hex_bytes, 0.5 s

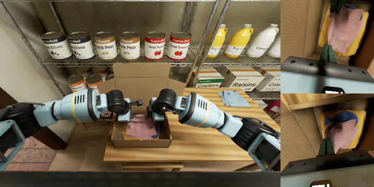R 57 516 355, -23 93 29, 7 31 -95, 3. L -52 518 352, 22 93 29, 0 30 -95, 3. Base. Head 0 44. Camera 1439, 0 69 72, 100 0 0

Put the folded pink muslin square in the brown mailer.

8677979A090E81C7CFFFF7A378099A9047FF840F29800800800800800
